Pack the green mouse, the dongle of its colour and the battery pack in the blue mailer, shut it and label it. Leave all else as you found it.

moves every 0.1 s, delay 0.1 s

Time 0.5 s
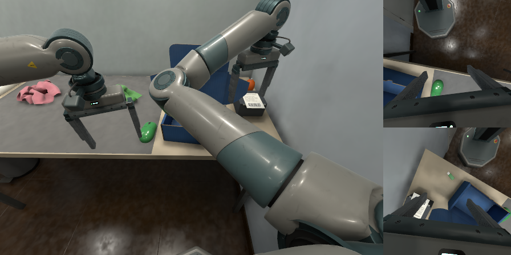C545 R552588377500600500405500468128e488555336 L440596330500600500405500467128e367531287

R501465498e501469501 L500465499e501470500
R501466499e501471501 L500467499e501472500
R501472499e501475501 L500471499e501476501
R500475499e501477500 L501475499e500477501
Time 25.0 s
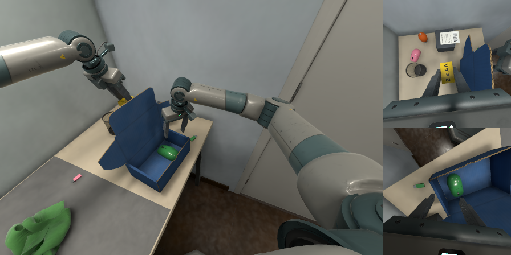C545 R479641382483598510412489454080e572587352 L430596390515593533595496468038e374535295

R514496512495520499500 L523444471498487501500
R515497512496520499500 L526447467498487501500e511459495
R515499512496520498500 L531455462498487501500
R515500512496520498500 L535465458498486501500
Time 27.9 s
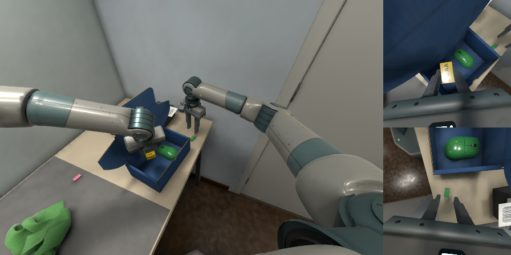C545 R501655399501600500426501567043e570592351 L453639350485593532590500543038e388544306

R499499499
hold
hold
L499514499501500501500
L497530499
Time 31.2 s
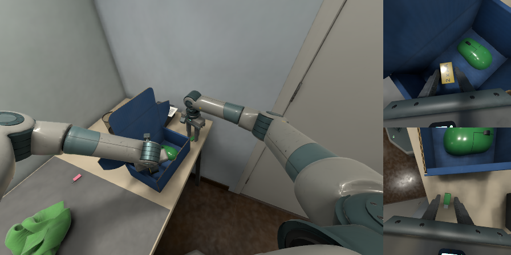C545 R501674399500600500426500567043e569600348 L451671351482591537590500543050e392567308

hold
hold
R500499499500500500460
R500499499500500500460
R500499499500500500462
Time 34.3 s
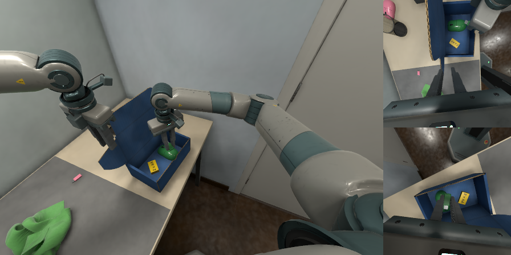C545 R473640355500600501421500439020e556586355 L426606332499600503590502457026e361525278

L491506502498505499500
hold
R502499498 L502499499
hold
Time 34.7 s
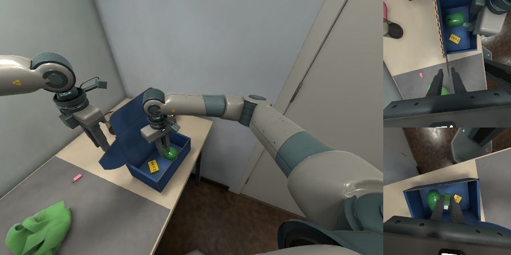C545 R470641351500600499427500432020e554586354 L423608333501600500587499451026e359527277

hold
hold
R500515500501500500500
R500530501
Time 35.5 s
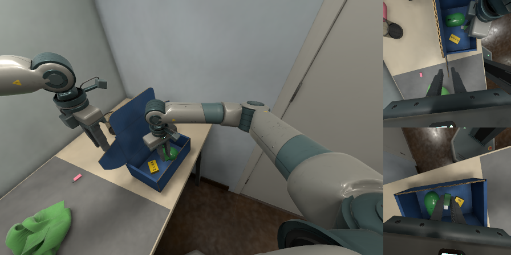C545 R469656352500600500427500432020e554594352 L423608333501600500587499451026e359526277

R499537501
R500528500
R500521499
R501517499e499512494
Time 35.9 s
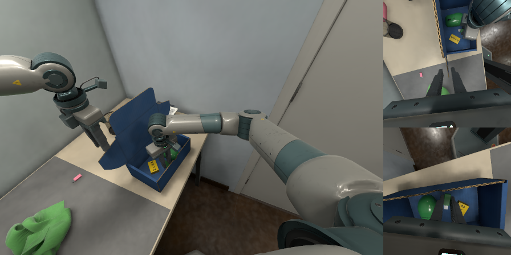C545 R469670352500600500427500432020e553599349 L423608333501600500587499451026e359526277

R501511499
hold
hold
hold
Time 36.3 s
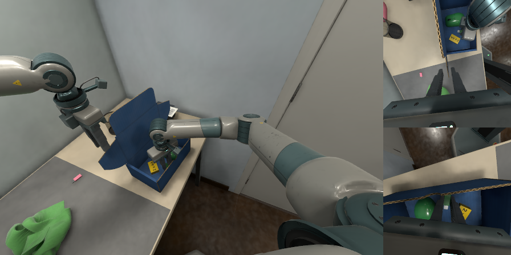C545 R469673352500600500427500432020e553602348 L423608333501600500587499451026e359527277

hold
hold
hold
R502499499
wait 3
R500499499500500500512
hold
hold
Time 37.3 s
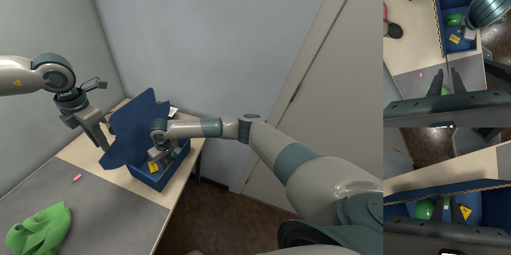C545 R469673352500600500427500432020e554602348 L423608333501600500587499451026e359527277

hold
hold
hold
hold
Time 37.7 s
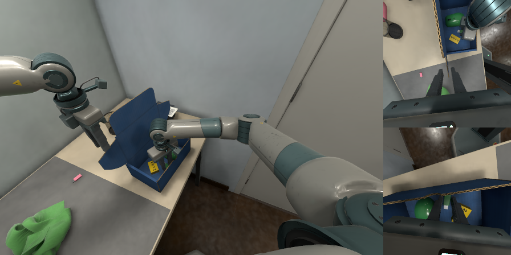C545 R469673352500600500427500432032e554602348 L423608333501600500587499451026e359527277

hold
R501481499
R501462499
R501443500
R502436501500502500500
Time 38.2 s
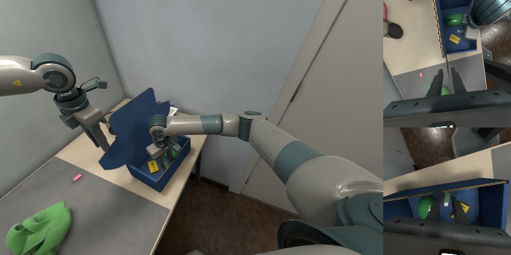C545 R469663352500600500427500432032e554597350 L423608333501600500587499451026e359527277

R504436506500508500500
R506440511500514500500
R510447519500520500500e505463512
R512451524500522500500e508462511
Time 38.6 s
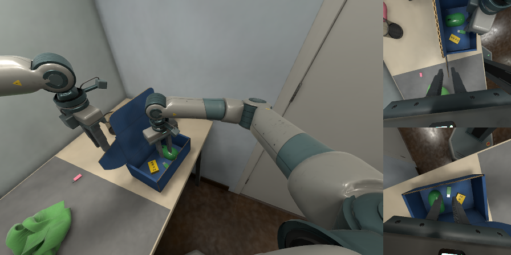C545 R470642356500600501418500443032e555585355 L423608333501600500587499451026e359527277

R515454529500524500500e510462510
R515457530499524500500e512461508
R516459533499524500500e511461507
R515460535500524500495e507466505
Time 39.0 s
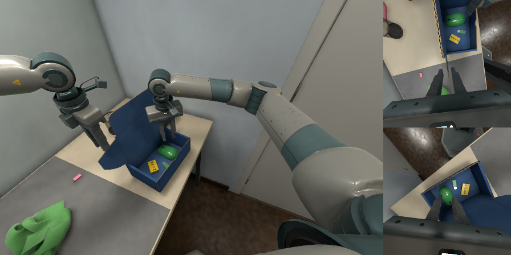C545 R475627366500600500405500468032e559571358 L423608333501600500587499451026e359526277

R514461536500524500500
R513463537500524500500e502471503
R510465540500524500500e500467502
R506468543500524500500
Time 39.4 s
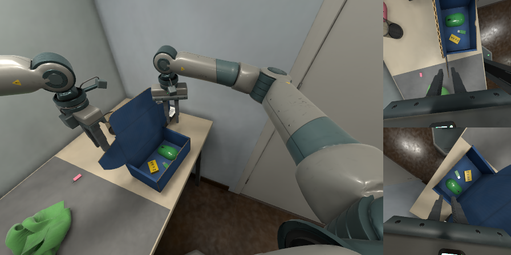C545 R479614379500600500400500497027e561561359 L423608333501600500587499451026e359526277

R497472545501524500500
R489480545501524500500
R478487544501524500500
R471493542501523500500
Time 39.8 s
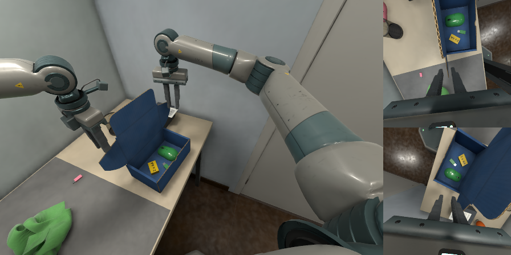C545 R475608397500600499404500529027e553555359 L423609333501600500587500451026e359527277

R466500536501522500500
R468505529501520500500
R477505517501514500500
R489503508
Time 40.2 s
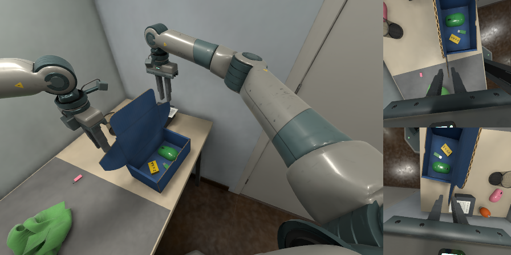C545 R466609406500600499412500548027e536553357 L423609333501600500587499451026e360527277

hold
hold
hold
hold
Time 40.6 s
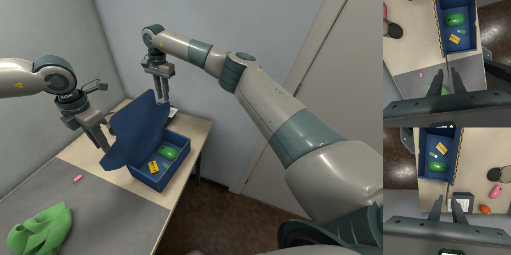C545 R465609407500600500413500550027e534553357 L423609333501600500587500451026e359527277

hold
R500499498
R500499498
hold
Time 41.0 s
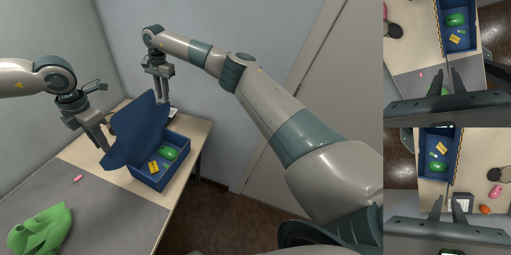C545 R465609407500600500413500549027e535553357 L423609333501600500587499451026e359527277

hold
hold
R501511498 L501510499500500501500
R501523498 L502522500500501501500
R501533498 L502531500
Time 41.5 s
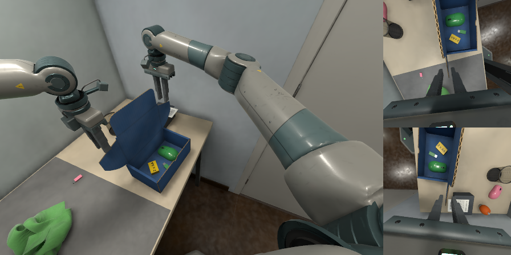C545 R465612407500600500413500549027e535555358 L423612333500600500587500451026e359529279

R501532499 L502531501
R501522498 L502521500
R501510498 L501510499
hold
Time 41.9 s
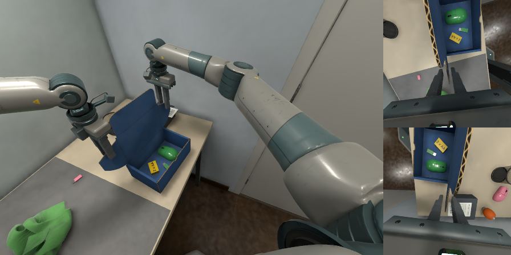C545 R465621407500600500413500549027e535559357 L423621333500600500587500451026e360534280

L501499498
hold
hold
hold
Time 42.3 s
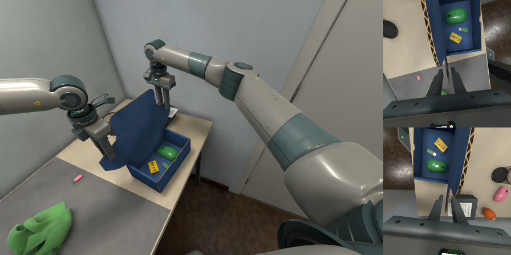C545 R465621407500600500413500549027e535560357 L423621333500600500587500451026e359534280

R502499499
L502499499
L502499499
hold
hold
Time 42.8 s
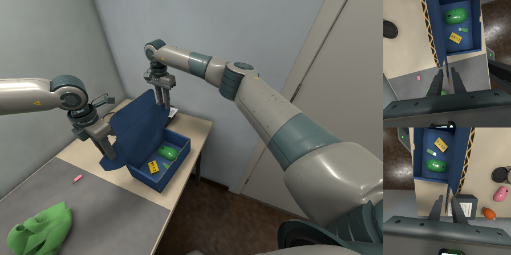C545 R465621407500600500413500549027e535560357 L423621333500600500587500451026e360534280

hold
R501499499501500500474 L501499499500500500474
hold
hold
hold
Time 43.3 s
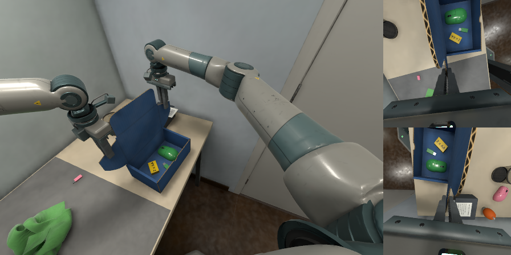C545 R465621407500600500413500549002e536560357 L423621333500600500587500451002e360534280

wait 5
L501499498
hold
hold
hold
R503499498500503500500 L502499498500496500500
R504498497500508500500 L504499497500491500500
R506498495500514500500 L507499496500485500500
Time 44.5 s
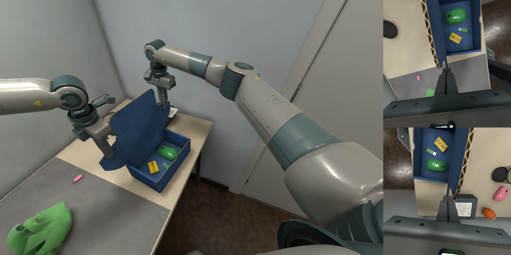C545 R465621407500600500414500551002e536560357 L424621333500600500588500453002e360534280

R508498494500519500500 L509499495500481500500
R509499493500522500500 L510499495500478500500
R508499492500523500500 L511499496500477500500
R508499492500524500500 L511499497500477500500
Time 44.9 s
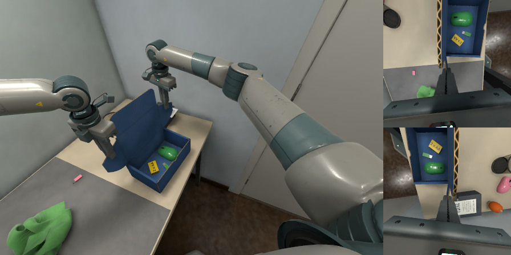C545 R467621405500600501427500568002e540560358 L426621332500600500596500473002e361533281

R507499491500524500500 L511499498500477500500
R506499491500524500500 L510499498500476500500e508497508
R506499490500523500500 L510499499500476500500e508497508
R505498490500523500500 L510499500500476500500e508497508
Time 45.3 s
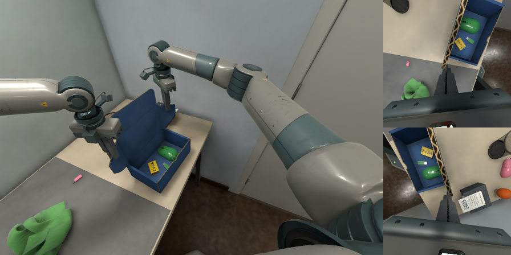C545 R469621403500600500449500586002e543561358 L429621331500600500600500501002e363532283

R505499489500523500500 L511499500500477500500e509498509
R504499489500524500500 L511499501500477500500
R503499489500524500500 L511499502500477500500
R503499489500523500500 L511499503500477500500
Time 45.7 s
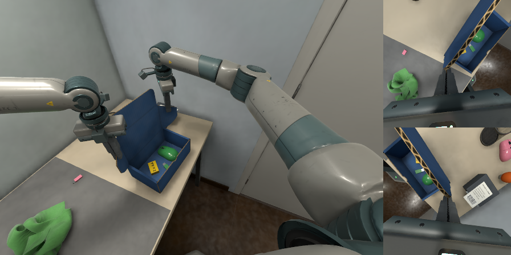C545 R471621399500600500475500597002e546563359 L433621332500600500596500529002e365531286

R503499488501523501500 L511499503501477501500
R503499487501523502500 L511500503501477502500
R503500487501523502500 L511500503502477502500
R503500487501523503500 L512501503503477503500
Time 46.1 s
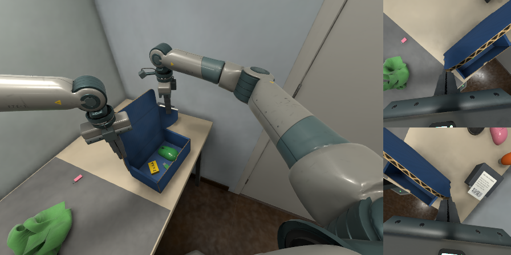C545 R472622396499600501503499600002e550564359 L436622333498600501584501554002e369530289

R503501486501523505500 L512501503503477504500e518494514
R504502486502522506500 L513502503505477505500e522492516
R505503486502522508500 L514503503506478506500
R506504486503520510500 L515505502507480508500
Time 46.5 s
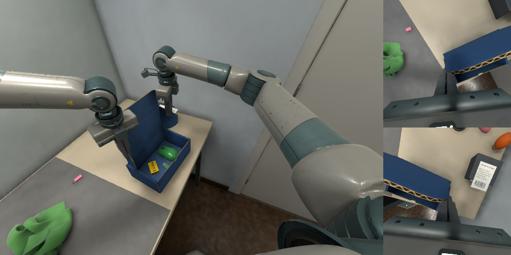C545 R473622392493600504530498595002e557568358 L440622334493600504566502575002e375527294

R507506485503519512500 L516506501508482509500
R508508486504515514500 L516508499510485511500
R510509487505511515500 L516510496510489513500
R512512488507506517500 L516512494510494515500
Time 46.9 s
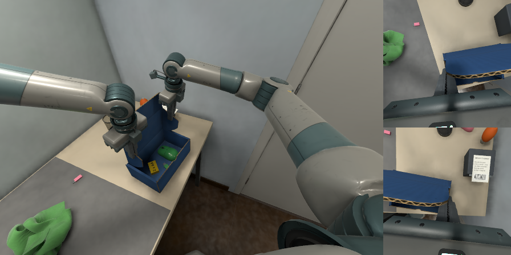C545 R475625388481597511550500587002e571574356 L445625335480597511548500588002e387525301

R514514489509503518500 L516514492510497517500
R514516490510501518500 L515516491510499519500
R513517491510499518500 L514518491510501519500e568510528
R512518492511498518500 L512519491510502519500e569514525
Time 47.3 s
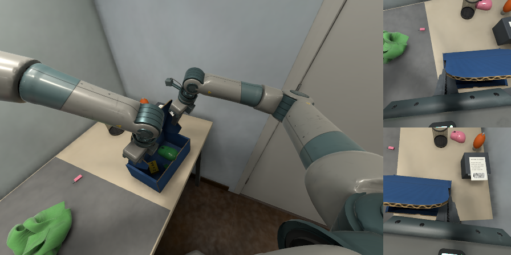C545 R479630384461589523554502584002e589584349 L450630333461589522544498590002e407526311

R511519493511498518500 L511519492509502519500e568521522
R509519493511498517500 L509519492508502519500e558534519
R508518494511497516500 L507519493507502518500e547545515
R506516495510497513500 L505516494506503516500e531552511
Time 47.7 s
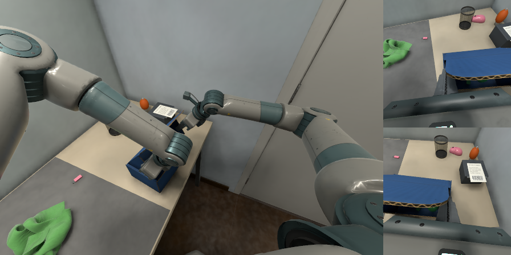C545 R483636383442575533551502586002e605593338 L453636330442575532547498588002e428535318

R504513496508497510524 L503513495505502513500e518548508
R502508496505498506500 L501508496e508535504
L500504497501501504500e503518502
hold
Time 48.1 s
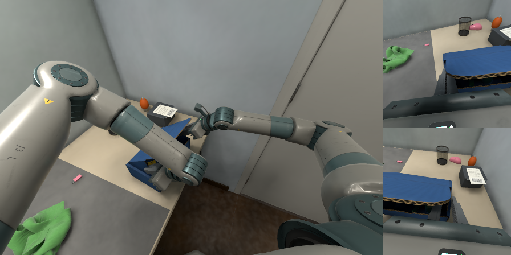C545 R484641382433564537549500587026e610598331 L455641329433564537549500587002e433548320

hold
hold
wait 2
R499499499
R498499499
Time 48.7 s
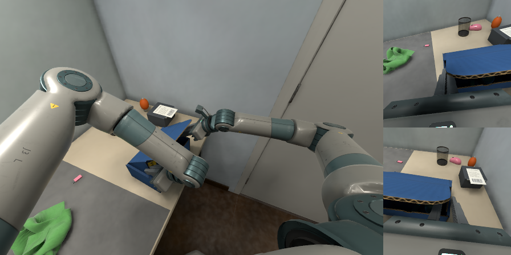C545 R485641382433564538549500587026e611597331 L455641329433564537549501587002e433548320

L499499499
hold
hold
R509488493
R520478486
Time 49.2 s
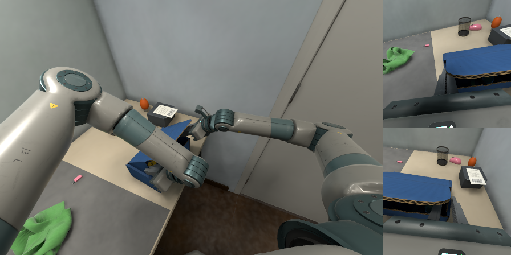C545 R485641382433564537549500587026e611597331 L455641329433564537549501587002e433548320

R531467478
R536462472
R539458468
R539455466500500500474
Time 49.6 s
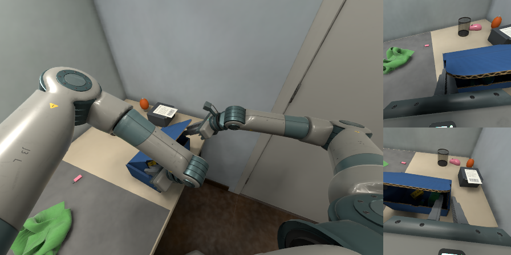C545 R495630375433564538549500587026e623588326 L455641329433564537549501587002e433548320

R531457465497497500500
R519460465494495500500
R500466467489490500500
R483470469485486500500
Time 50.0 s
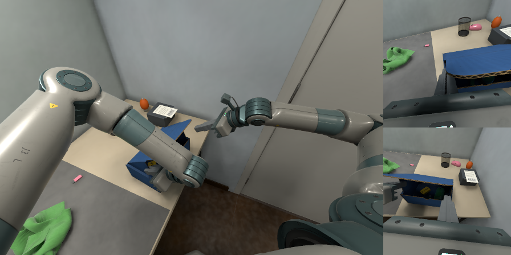C545 R505616364432565533546503589000e632577321 L454641329433564537549501587002e432548320

R472473470483484500500
R469475470482484500500
R470481471484487497500
R472489472486490494500
